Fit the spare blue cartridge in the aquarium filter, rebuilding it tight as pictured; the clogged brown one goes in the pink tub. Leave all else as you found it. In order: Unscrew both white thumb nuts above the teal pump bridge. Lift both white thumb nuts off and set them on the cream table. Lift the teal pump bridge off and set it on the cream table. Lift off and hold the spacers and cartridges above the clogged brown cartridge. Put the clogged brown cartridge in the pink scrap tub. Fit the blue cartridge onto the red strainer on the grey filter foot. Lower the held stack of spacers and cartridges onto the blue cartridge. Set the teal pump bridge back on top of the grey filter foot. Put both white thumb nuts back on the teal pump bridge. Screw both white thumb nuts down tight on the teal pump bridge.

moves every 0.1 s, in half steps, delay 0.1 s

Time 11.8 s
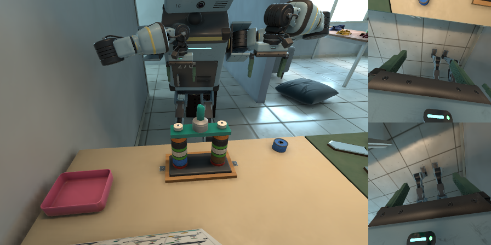C534 R495579462500600500400500504110e422539440 L582564429499600501400499505110e645524471

hold
B505500502
B517502507
B532504513
B545505517
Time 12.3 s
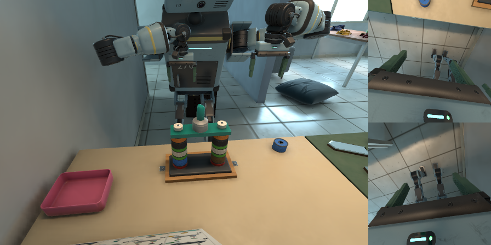C534 R496579458500600499400500503110e423539436 L583563427499600500400499504110e646524469

B553506520
B554507521
B548506519
B537504515
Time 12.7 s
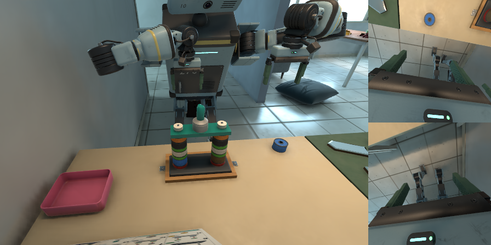C534 R503579433500600500400500497110e430539410 L592564407499600501400499498110e651524455

B522502509
hold
hold
hold
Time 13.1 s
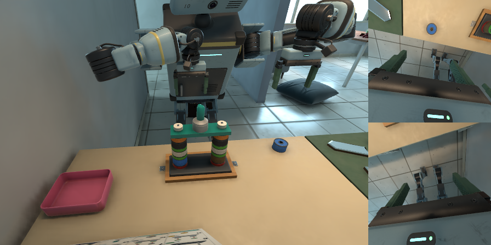C534 R505579426500600500400500495110e435539397 L595564401499600501400499496110e654524449

hold
hold
hold
hold
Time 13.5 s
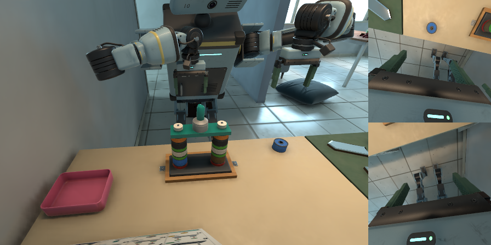C534 R505579426500600500400500495110e435539397 L595564401499600501400499496110e654524449

R494496485500502500460 L487500494500516500460
R486494463500502500460e468484510 L473502486501536498460
R476492437500504500460e452474518 L453506475500560497460
R470488419500506500460e451486519 L440506469498580499460
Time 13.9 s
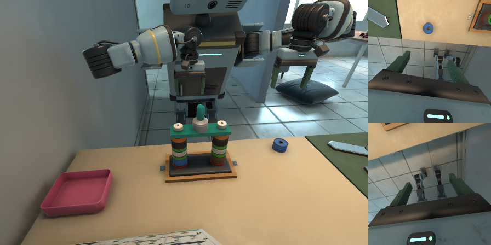C534 R503578418500600500400500497080e429536399 L589564398500600501402500521078e650522443

R465484407500508500464e454498519 L431506465500592500465
R461486399499506502500 L428506462500598500500
R462486394499506502500 L426508461500600500500
R465488394e480488512 L428508459500600500500e441500439
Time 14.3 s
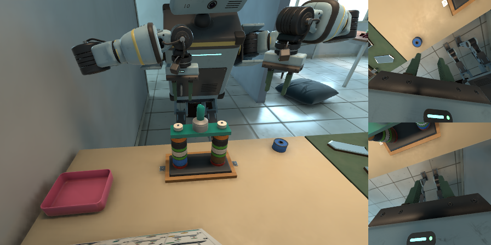C534 R496575397500600500400500502044e420537403 L574566390500600500440500580043e640522429

R472488392500504500500e491476508 L429508460500600500500e439496445
R477490391500504500500e506484499 L428508462500600500500
R489492399500504500500e524490489 L428508462500600500500
R501496410499504502500 L429510460500600500500
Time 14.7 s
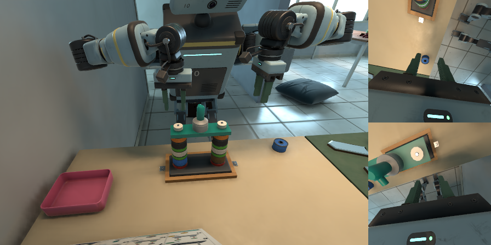C534 R491573377500600501400500504044e419534403 L560567383500600501500499600043e629522420

R509498432497504500500 L429510463500600500500
R513500456 L429510463498602499500e431510462
R508500478 L428510462498602499500e430512466
R503500493 L429510463500600500500e429512470
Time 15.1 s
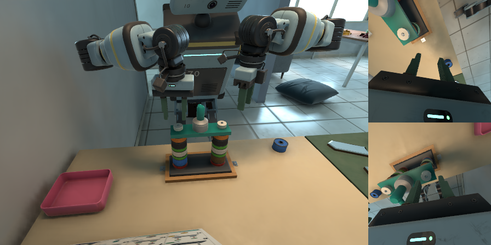C534 R493572364500600501400500506044e426533401 L545569375501600500569499573043e615525410

L432512466500594500500e431514475
L438510468500586500500e434512480
R502500501 L454508478500566500500
L469506485500544500500
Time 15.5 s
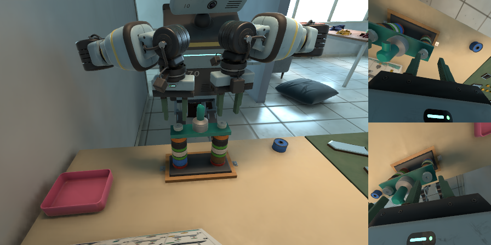C534 R493572363500600500400500506044e426533400 L531572367500600501599500515043e599527404

L484502492497522500500
hold
hold
hold
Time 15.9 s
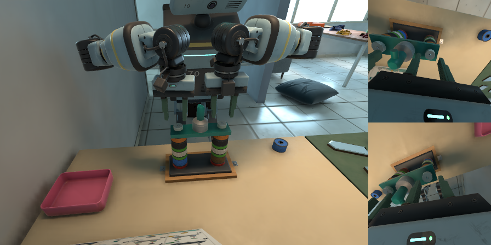C534 R493572364500600500400500506044e426533400 L528572366500600500600500500043e595529403

hold
R504510501 L503516497502500501500
R510520500 L504534495502502501500
R510528500 L505540497
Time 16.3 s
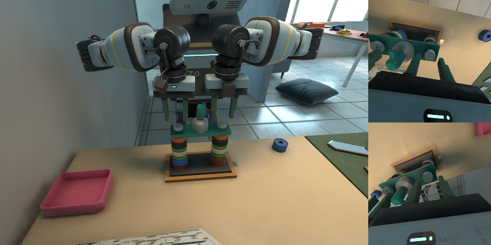C534 R494574364500600500400500506044e427534400 L528576366500600500600500500043e595531403

R506528499500502500500 L501534498500500500475
R503526500 L500520500
R500522500
hold
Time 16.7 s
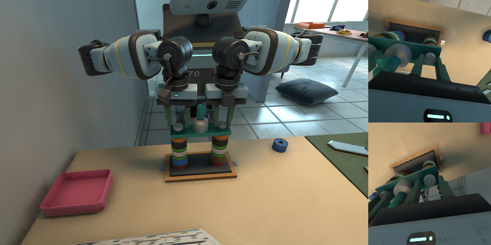C534 R495579364500600500400500507044e427536400 L528580365499600500600501500029e596533402

R500504500
hold
R500500500500500500474
hold
hold
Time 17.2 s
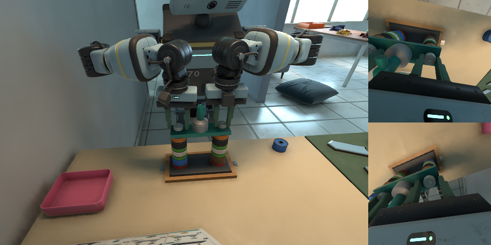C534 R495580364500600500400500507043e427537400 L528580365499600500600501500028e596533402

hold
hold
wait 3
R501500498502454501500 L503502500500454500500e502494501
R501500498502406501500 L503502500500408500500
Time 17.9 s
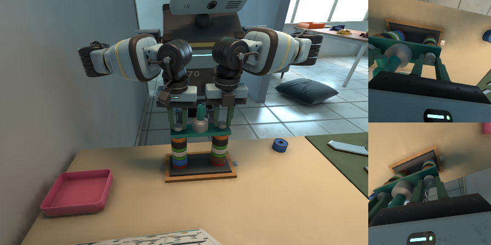C534 R495580364500600500400500507028e427537400 L528580365499600500600501500028e596533403

R500500500500388500500 L503502500500388500500e502488501
R503500500500388500500 L503502500499386502500
R503500500500388500500e500500500 L503502500499386502500
R503500500500386500500 L503502500499386502500e502492501
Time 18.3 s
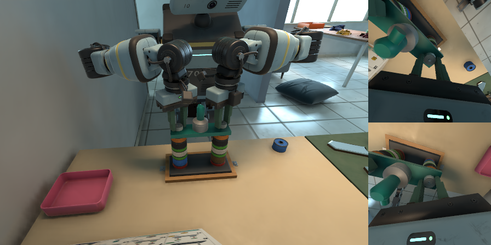C534 R495580363500600500422500438028e427539399 L528580365500600500574500567028e596531403

R503500500502386501500 L503502500497384503500
R503500500503386500500 L501502498497386503500e503488503
R503500503503388500500 L501502498496386502500
R503500503503388500500e500502500 L501502498497386500500
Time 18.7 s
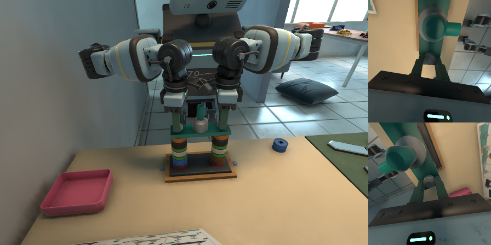C534 R495580363500600499505499400028e427539399 L528580365499600501489499599028e596529403

R503500503503386500500 L501502498497386500500
R503500503503386500500 L503502497497386500500e502486504
R503500503504386501500 L503502497497386500500
R503500503504388501500e504498498 L503502497497386500500e500484503
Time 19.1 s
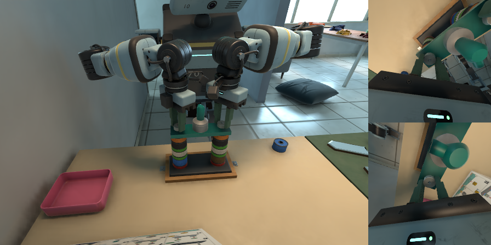C534 R495580363501600498577498436028e427540399 L528580366499600501419499558028e595527404

R502500504504388501500 L504502498497386500500
R502500504503386503500 L505502497497386500500e497482503
R502500504503386503500 L505502497497386500500
R500500503502402501511 L505502497497402500511
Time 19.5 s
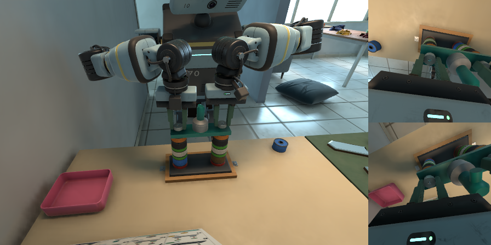C534 R495580363501600499599499515028e427541399 L528580366500600500402500479028e595523404

R502500501502480501500 L505502497498478499500
R502500501502564501500e503492500 L504502498498562499500e503504500
R500500500499604502500 L500498500500604500500
R497498500499612502500 L498498499501612498500
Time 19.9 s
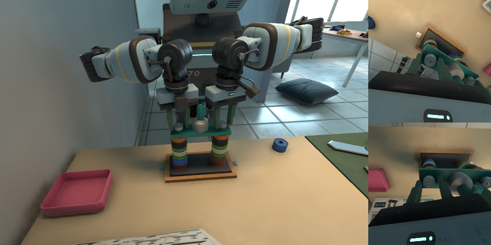C534 R495580364501600500598499522039e427541399 L529580365500600500404500472039e595524404

R499500502500612500500e500496500 L498500499501612498500e501510498
R500500500500614500500 L498500499500614500500
R500500500499614502500 L499500502500614500500
R500500500499612502500e500494500 L499500502501612498500e500508497
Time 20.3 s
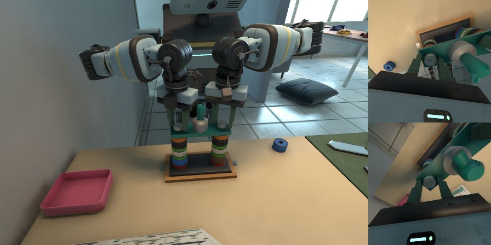C534 R495580364500600500575500434039e427540399 L529580365499600500421500561039e596528404

R500500500500612500500 L500500500500612497500
R500500500498614499500 L500498500500612497500
R500500500499612502500e500496500 L500502500501612498500e503510497
R500500500499612502500 L500502500501612498500
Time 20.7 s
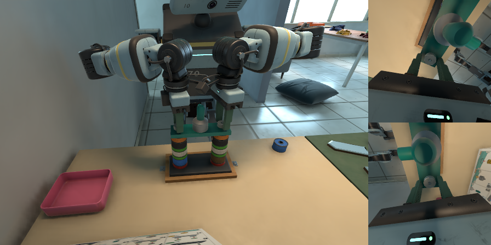C534 R495580364500600500501500400039e427539399 L529580365500600500492500600039e596529403

R501500498500612500500 L500500500501612498500
R500502500498612499500e500492500 L500500500501614498500e498508496
R500500500497612500500 L498500499501614498500
R500498500500612500500 L499500502500612500500
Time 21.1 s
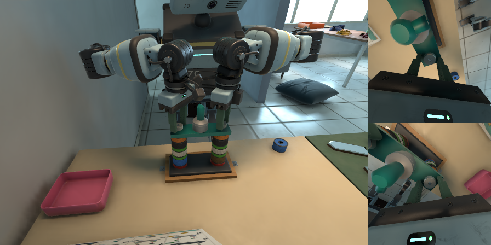C534 R495580363500600500434500425039e427538399 L529580365500600500561500579039e596531403

R500500500500612500500 L499500502500612500500e503506500
R500500500500598500479 L500500500501596498479
R500500500500520500500e499492502 L500500500500520500500
R500500500500438500500 L500500500499438502500
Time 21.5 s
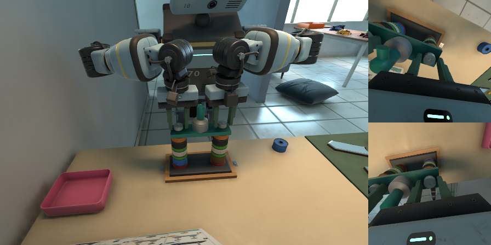C534 R495580364500600500400500494031e427538399 L529580365500600501599500513034e596532403

R500500500500396500500 L503500500499396502500e503490500
R500500500500388500500 L503500500499386502500
R500500500501386498500 L501500498499384502500
R500500500503386500500e500502500 L501500498499386502500e503488503
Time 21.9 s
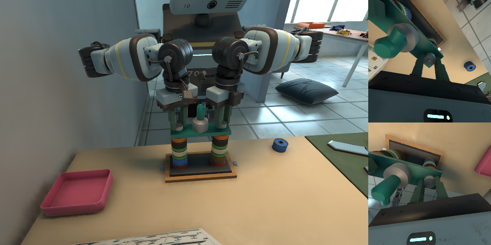C534 R495580364500600500422499438027e427538399 L528580365500600500574500567027e596531403

R500500500503388500500 L501500498499388502500
R500500500503388500500 L501500498497386503500
R500500500503388500500e500502500 L501500498496386502500e505488504
R500500500503388500500 L501500498496388502500
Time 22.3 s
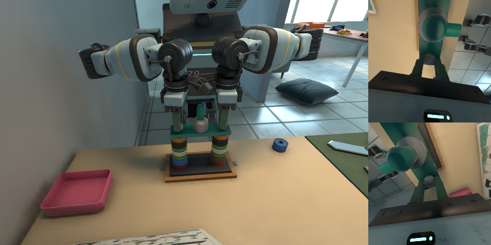C534 R495580364500600499494499400027e427539399 L528580365500600501499499600027e595530403

R500500500503386500500 L503500497497388500500e503482505
R500500500503386500500 L503500497497386500500
R500500500503388500500 L503500497497386500500
R500500500502388501500e504500498 L503500497497388500500e499484504
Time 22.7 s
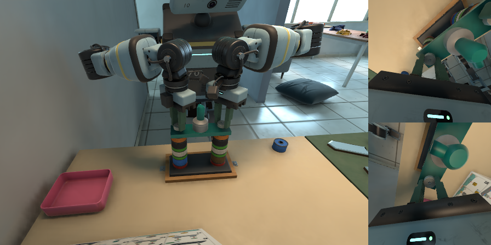C534 R495580364501600499577499436027e427540399 L528580366500600501419500558027e595527404

R500500500502386501500 L504500498497388500500
R500500500502386501500 L504500498497386500500
R500500500503388503500e504500498 L505500497497386500500e497482503
R500500500503396503500 L505500497497394500500
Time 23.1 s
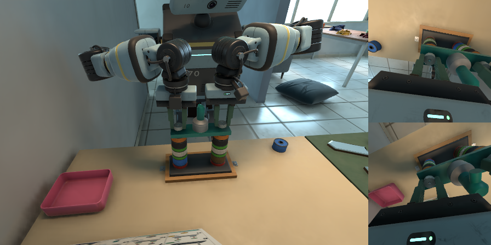C534 R495580364501600499599499515027e427541399 L528580366500600501402500479027e595523404

R500500500502434501500 L505500497497434500500
L505500497498476499500
R500500500502496501500
hold
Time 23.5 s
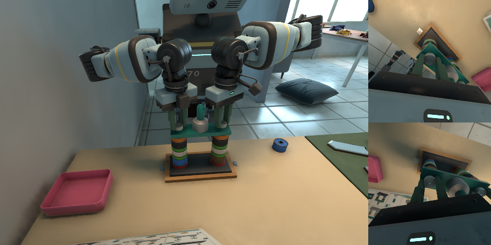C534 R495580364501600500586499552027e427541399 L528580366500600501418500443027e594522405

hold
R502500501499546502512 L505500497498546499512
R500500500499592502500e502492501 L505500497498592499500e506510499
R501500498502612501500 L500500500500612500500
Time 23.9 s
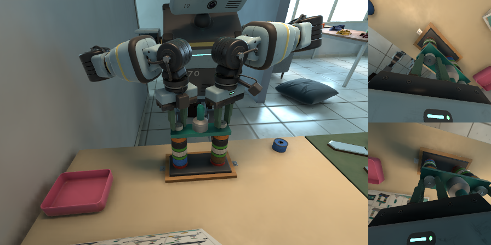C534 R495580364501600499595500532039e427540399 L529580365500600500408500462039e595524404

R500498500500612500500 L499500502501614498500
R500500500499612502500e500496500 L499502502500612497500e500510497
R500500500499612502500 L498500499500612497500
R500500500500612500500 L500498500501612498500
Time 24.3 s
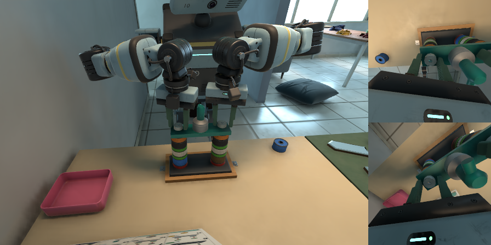C534 R495580363500600500592500460039e427540399 L529580365500600499406500533039e596526404

R500500500498612499500e499494502 L500498500501612498500e503512500
R500500500499614502500 L500500500501612498500
R500498500499614502500 L499500502501614498500e503508500
R500500500500612500500 L500502500501614498500
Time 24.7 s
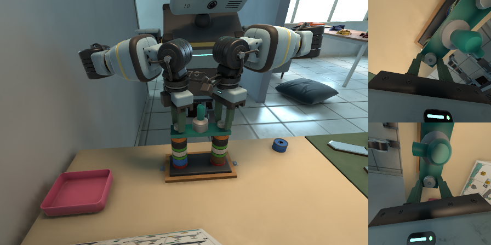C534 R495580364500600500532500405039e427539399 L529580365500600500461500592039e596528403

R500500500498612499500e500494500 L498500499501612498500
R500502500500612500500 L498500499501612498500
R500500500500612500500 L500500500500612500500e503506497
R500500500499612502500 L502500501500612500500
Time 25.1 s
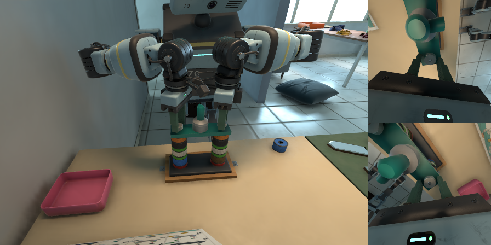C534 R495580363500600500451500413039e427538399 L528580365500600500543500590039e596531403

R500500500499614502500e499492502 L500500500500612497500
R500500500498614499500 L500500500500614497500
R500500500498612499500 L499500502501612498500e498504499
R500500500499612502500e499492502 L500502500501612498500
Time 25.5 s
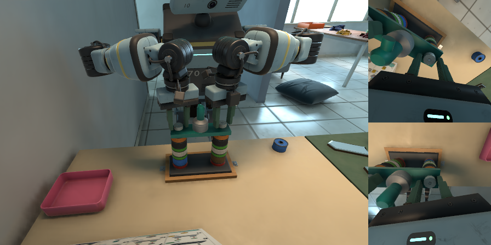C534 R495580363500600500401500488039e427537400 L529580365500600500598500518039e596533403

R500500500499596502479 L500500500501598498479
R500498500500520500500 L500498500500520500500
R500502500501436498500 L500502500499436502500e500494500
R500502500501396498500 L501500498499396502500
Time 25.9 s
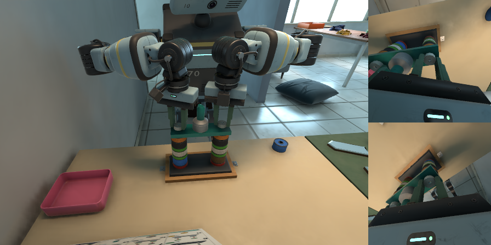C534 R495580364500600500403500525027e427537400 L528580366500600501598500481027e595533403

R500502500503388500500 L501500498499388502500
R500502500503386500500e500504500 L501500498499386502500e506496499
R500502500501388498500 L501500498497386503500e506490502
R500502500501388498500 L501500498497384503500
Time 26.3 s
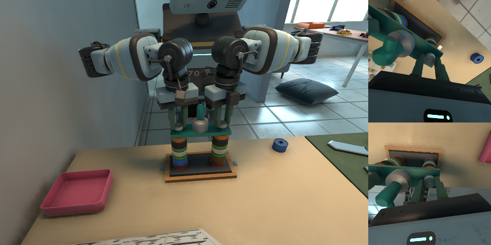C534 R495580364500600500411500455027e427537399 L528580366500600501587499550026e595532403

R500502500503386500500 L503500497497386503500e507490503
R500502500503386500500 L503500497497386503500
R500502500503388500500 L504500498496386502500e503486503
R500502500503388500500 L504500498497386500500
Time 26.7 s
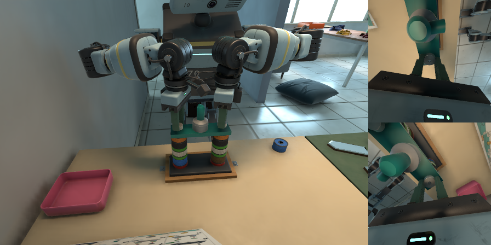C534 R495580364500600499484499401027e427539399 L528580365500600501510499599026e595529403

R500502500503388500500e500500500 L504500498497386500500e500486503
R500502500503388500500 L504500498497386500500
R500502500502386501500 L504500498497386500500e500486503
R500502500502386501500 L504502498497386500500
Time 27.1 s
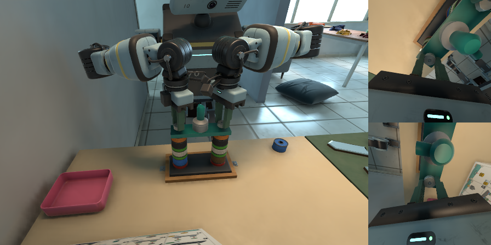C534 R495579364501600499554499416027e427539399 L528580365500600501441499581026e595528403

R500502500503388503500 L504502498497386500500e500486503
R500502500503388503500 L504502498497386500500
R500500500502388501500 L504502498497386500500e499482504
R500500500502386501500e504498498 L504502498497386500500
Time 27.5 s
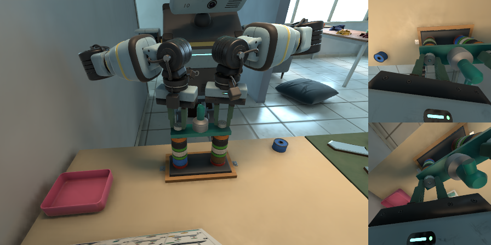C534 R495579364501600499600499494027e427541399 L528580365500600500400500500026e595524404

R500500500502402501512 L504502498497400500512
R501502498502480501500 L504502498498478499500
R501502498502564501500 L503500500498562499500
R501502498500604503500e503494500 L500498500500604500500e504510498
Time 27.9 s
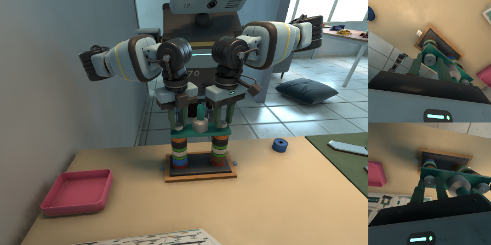C534 R495579364501600500595499531027e427541399 L529580365501600500407501463038e595524404

R501500498499614502500 L500500500501612498500
R501500498499616502500 L500500497501612498500
R500500500500614500500e500494500 L500502497501612498500e504512498
R500500500500612500500 L500500500501612498500
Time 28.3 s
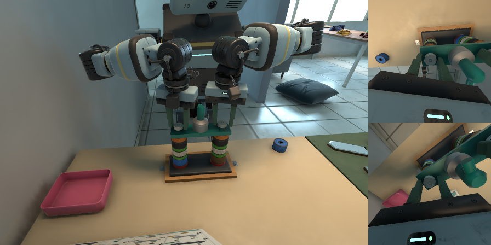C534 R495579363500600499592499460039e427540399 L529580365500600500406500533038e595526404

R500500500499614502500 L499500502501612498500
R500500500499614502500e500496500 L499500502501614498500e500508497
R500500500500612500500 L500500500501612498500
R499500502500612500500 L500500500500612500500
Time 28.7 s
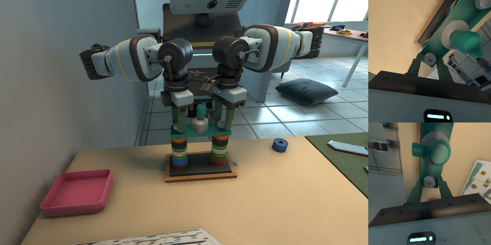C534 R495580363500600500532500405039e427539399 L529580365500600500462500592038e596528403

R500500500500612500500e500494500 L500502500500612500500e503508497
R500500500499612502500 L500500500501612498500
R500498500499612502500 L499498502500612497500
R500500500500612500500e499492502 L497500500501614498500
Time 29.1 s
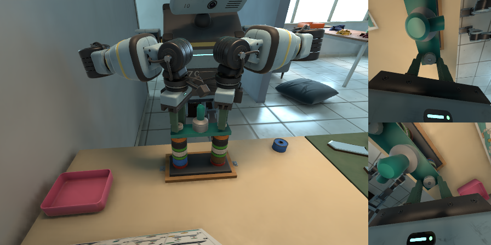C534 R495579363500600500451500413039e427538399 L529580365499600500542500591038e596530403

R500500500498612499500 L500502500501614498500
R500500500497614500500 L500500500500612500500e503504500
R500502500499614502500 L500500500500612500500
R500500500500612500500e500496500 L500500500501612498500
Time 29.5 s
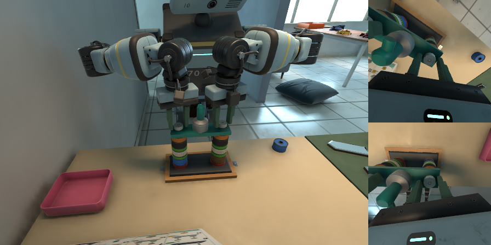C534 R495580364499600500401499488039e427537399 L529580365499600500598501519038e596533403

R500498500498604499500 L500500500500606497500
R500500500498566499500 L500500500498566499500
R500500500500524500500 L500500500500524500500
hold
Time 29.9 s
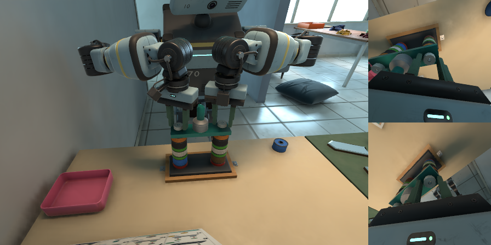C534 R495579364500600500411500545039e427537400 L529580365500600500592500461038e596534402

hold
R500500500500454500479e500496500 L500500500500452500479e500490503
R500500500500408500500 L500500500499406502500
R500500500500388500500 L500498500499390502500
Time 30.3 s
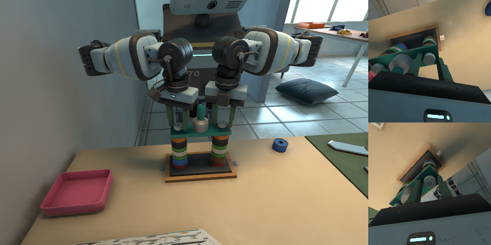C534 R495579363500600500403500526030e427536400 L528580365500600501598500481028e596533403

R500502500503388500500 L501500498499388502500e502492501
R500502500503388500500 L501500498499388502500
R500502500502388501500e500500500 L501500498499388502500e504488501
R500502500500386500500 L501500498497386503500
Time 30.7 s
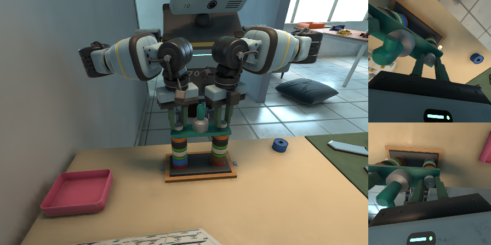C534 R495579363500600500411500455028e427538399 L528580365500600500586500551027e595532403

R500502500502386501500 L501500498497386503500
R500502500502386501500 L501500498497386503500e503488503
R500502500503388500500e500502500 L501500498497386503500
R500502500503388500500 L501500498496388502500
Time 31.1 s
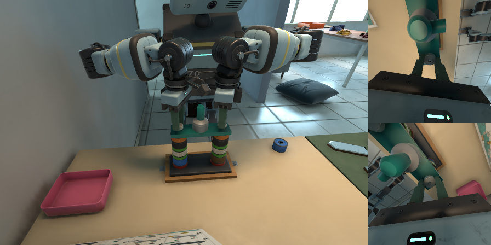C534 R495579364500600499484499401028e427539399 L528580365500600501509499600027e596529403

R500502500503388500500 L501500498497388500500
R500502500503388500500e500502500 L501500498497388500500e500488503
R500502500503386500500 L501500498497388500500
R500502500503386500500 L503500497497388500500
